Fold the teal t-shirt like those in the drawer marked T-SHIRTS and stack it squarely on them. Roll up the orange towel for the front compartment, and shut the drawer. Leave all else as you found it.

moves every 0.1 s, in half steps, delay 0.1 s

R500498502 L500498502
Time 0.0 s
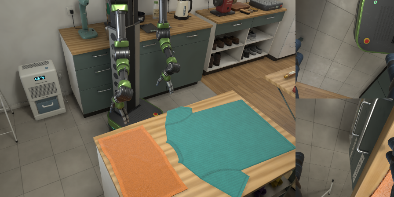C538 R459765536500600500574500432126t500425646i512574647m488574647e462693609 L541786644500600500426500568126t500575645i512426647m488426647e536700711

B503499495
B510498482
B519496466
B528494451
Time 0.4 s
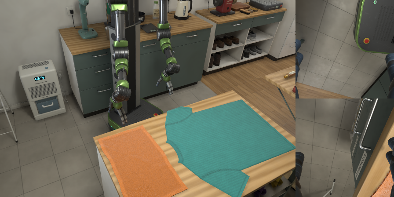C538 R455764535500600500571500430126t500425646i512574647m488574647e461692607 L540785641500600500429500570126t500575645i512426647m488426647e537700709

B534492440
L502502498 B537491433
B537490433
B534491438
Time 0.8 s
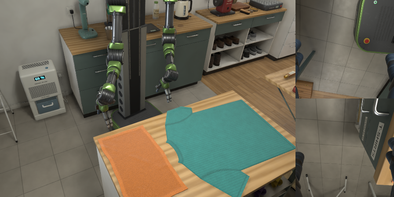C538 R433765529500600500558500418126t500425646i512574647m488574647e452692600 L536786617500600500443500582126t500575645i512426647m488426647e545700687

B529493448
B521495461
B512497477
hold
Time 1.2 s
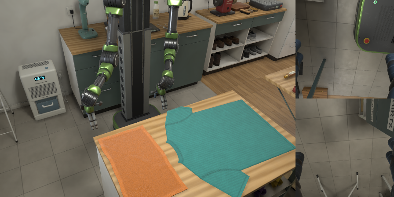C538 R415765527500600500545500411126t500425646i512574647m488574647e443693595 L529786600500600501455500589126t500575645i512426647m488426647e548700666

hold
hold
hold
hold
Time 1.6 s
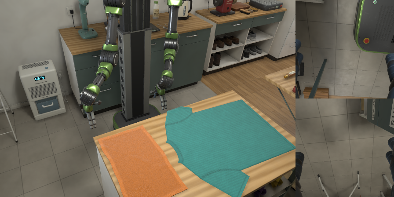C538 R414764528500600500545500411126t500425646i512574647m488574647e442693595 L529786601500600500455500589126t500575645i512426647m488426647e548700665

E501500
L501500502 E517498
E545494
E578490
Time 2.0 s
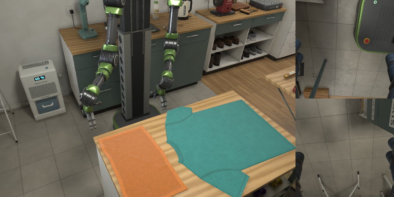C538 R414765527500600500545500411126t500425646i512574647m488574647e442692594 L529786600500600500455500589126t500575645i512426647m488426647e548700664

E601487
E606486
E590488
E558492
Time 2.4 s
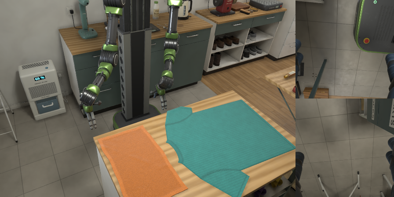C538 R414765528500600500545500411126t500425646i512574647m488574647e442692594 L529786600500600500455500589126t500575645i512426647m488426647e548700665

hold
hold
hold
hold
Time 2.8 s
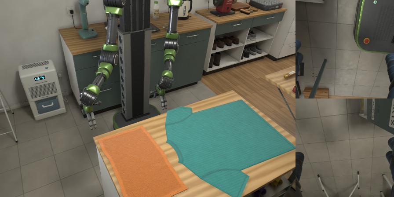C538 R414765528500600500545500411126t500425646i512574647m488574647e442692594 L529786600500600500455500589126t500575645i512426647m488426647e548700664

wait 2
R514504509491500496500t500503500i500497500m500497500
R527510516481500492500t500507503i500494502m500494502
R538514524476500487500t500503500i500497500m500497500
R540514525474500486500t500503501i500498501m500498501
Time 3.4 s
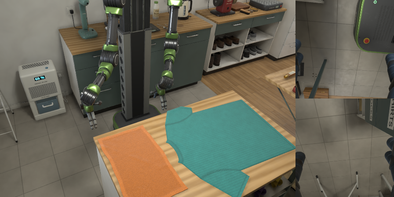C538 R416766528502600496545496411126t500428646i512571647m488571647e443694598 L529786600500600500455500589126t500575645i512426647m488426647e548700664

R540514523472500486500t500513503i500490503m500490503
R540516523472500486500t500504499i500495499m500495499
R540516523472500486500t500502499i500502499m500502499
R540518523474500486500t500505500i500497500m500497500
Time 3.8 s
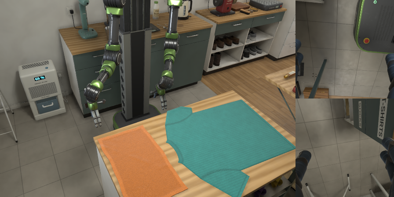C538 R423768531510598481544479413109t500437649i512563649m488563649e446698610 L529786600500600500455500589126t500575645i512426647m488426647e548700664

R540516523472500486500t500500498i500499498m500499498
R542516523472500486500t500504499i500492499m500492499
R542516523472500486500t500505498i500493498m500493498
R542518523472500486500t500506501i500497501m500497501
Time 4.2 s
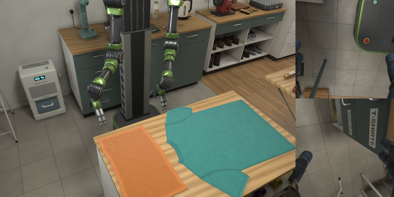C538 R430771534517592466542462417106t500438646i512561647m488561647e449701622 L529786600500600500455500589126t500575645i512426647m488426647e548700664

R540518523472500486500t500519500i500487501m500487501
R541518521472500486500t500503500i500496500m500496500
R540518523474500486500t500501499i500493499m500493499
R541516521472500486500t500501499i500499499m500499499
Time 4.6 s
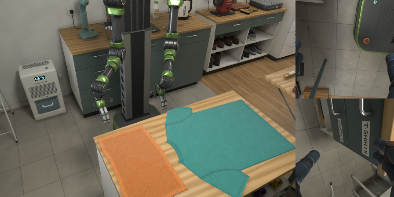C538 R437775537524585452538447425082t500452647i512551648m488551648e452702633 L529786600500600500455500589126t500575645i512426647m488426647e548700664

R542518523472500486500t500502499i500497499m500497499
R542518523472500486500t500503500i500496500m500496500
R540518523472500486500t500504500i500495500m500495500
R540518523472500486500t500505500i500495500m500495500
